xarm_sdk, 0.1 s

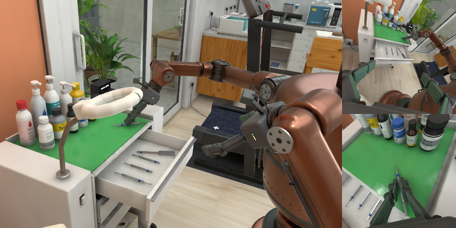R 598 -543 890, 59 -2 -81, -3 -100 0, 9. L 493 36 1128, 10 -80 -60, -90 -32 28, 138. Camera 878 554 1485, -36 -82 -44, -93 37 7
right.set_servo_cartesian([597.8, -543.0, 890.5, -179.9, -36.1, -1.8])
right.set_gripper_position(55)
left.set_servo_cartesian([493.2, 35.6, 1128.4, 154.5, -48.7, -50.6])
left.set_gripper_position(850)

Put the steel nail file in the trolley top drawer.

right.set_servo_cartesian([599.9, -532.8, 921.3, -179.8, -36.1, -2.8])
right.set_gripper_position(0)
left.set_servo_cartesian([493.3, 35.7, 1128.4, 154.5, -48.7, -50.6])
